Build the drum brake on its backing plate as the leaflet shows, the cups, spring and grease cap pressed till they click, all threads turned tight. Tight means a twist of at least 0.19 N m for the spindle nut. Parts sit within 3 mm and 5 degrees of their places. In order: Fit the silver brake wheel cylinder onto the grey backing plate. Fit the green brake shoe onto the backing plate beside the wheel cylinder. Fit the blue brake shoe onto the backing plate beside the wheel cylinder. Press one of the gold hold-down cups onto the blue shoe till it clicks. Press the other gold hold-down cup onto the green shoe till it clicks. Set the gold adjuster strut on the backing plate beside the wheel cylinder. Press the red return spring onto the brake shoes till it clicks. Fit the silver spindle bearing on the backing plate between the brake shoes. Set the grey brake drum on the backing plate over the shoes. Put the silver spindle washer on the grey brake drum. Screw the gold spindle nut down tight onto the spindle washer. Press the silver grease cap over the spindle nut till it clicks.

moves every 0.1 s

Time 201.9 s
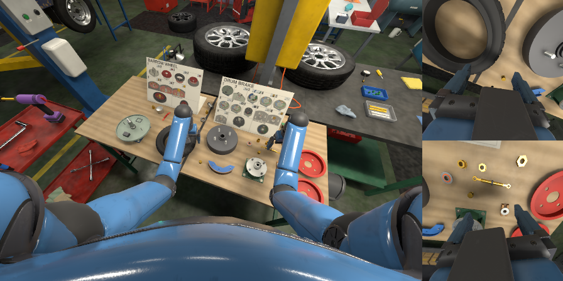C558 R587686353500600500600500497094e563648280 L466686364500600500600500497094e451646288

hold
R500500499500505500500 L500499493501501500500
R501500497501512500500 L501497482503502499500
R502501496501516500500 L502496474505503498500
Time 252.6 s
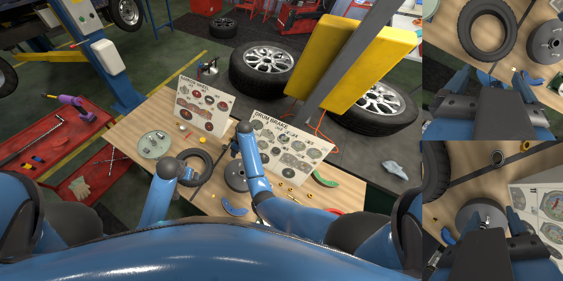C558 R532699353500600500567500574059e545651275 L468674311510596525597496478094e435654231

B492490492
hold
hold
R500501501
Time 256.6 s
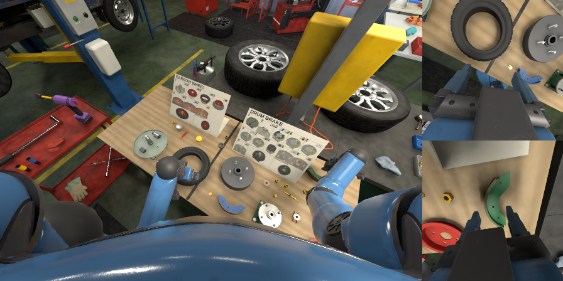C558 R653711324500600500550500587059e591640276 L468674311510596524597495478094e436654231

R500510498500501500500
R501520497500503500500
R501523497500503500500
R501521499
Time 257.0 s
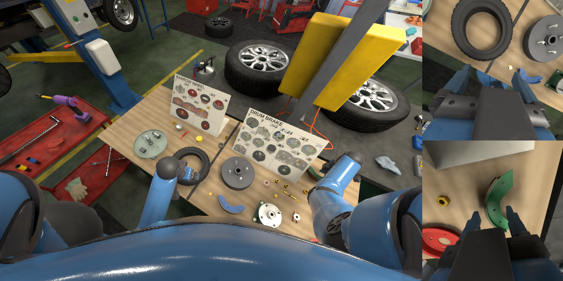C558 R654718323500600500552500585059e592640276 L468674311510596524597495478094e436654231

R500516500
R500511500
R499506499
hold
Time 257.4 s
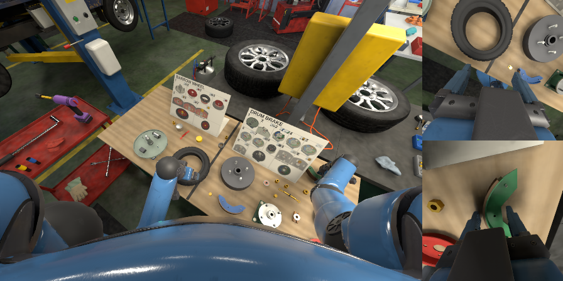C558 R654724323500600500553500585059e594638278 L468674311510596524597495478094e436654231

hold
hold
R500500500500500500460
R500500500500500500460
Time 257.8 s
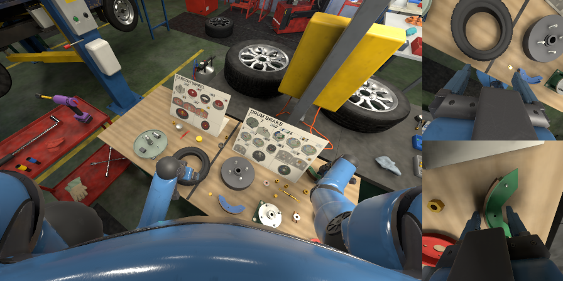C558 R654724323500600500553500585058e594638278 L468674311510596524597495478094e436654231

R500500500500500500460
R500499500500500500460
R500499500500500500462
hold
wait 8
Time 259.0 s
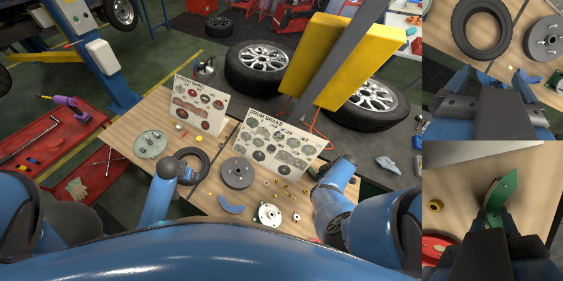C558 R654724323500600500553500585038e594638278 L468674311510596524597495478094e436654231

R500488499
R501476499
R501467497501499500500
R502462494502498501500
